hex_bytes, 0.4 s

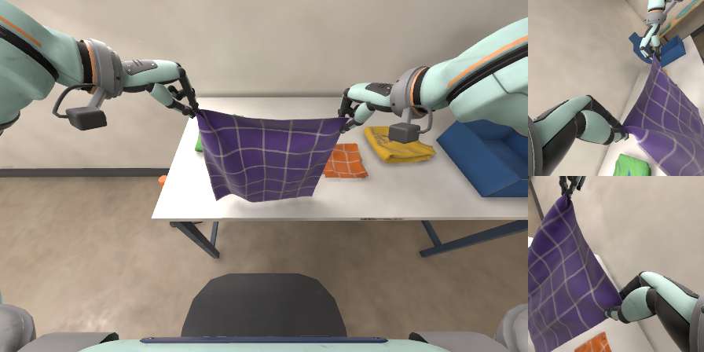R 159 237 294, -10 98 20, -46 -22 86, 0, tips 12 32 105, 14 43 105, 6 38 53. L -135 200 294, 24 94 24, -66 34 -66, 0, tips 14 -33 106, 14 -44 106, 5 -38 53. Base. Head 0 48. Camera 565, 0 82 58, 100 0 0

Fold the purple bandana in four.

7758B58C0800800800FFF8008008008008008008008008007497B194078C7F3806FFF800800800800800800800800800800800800800800
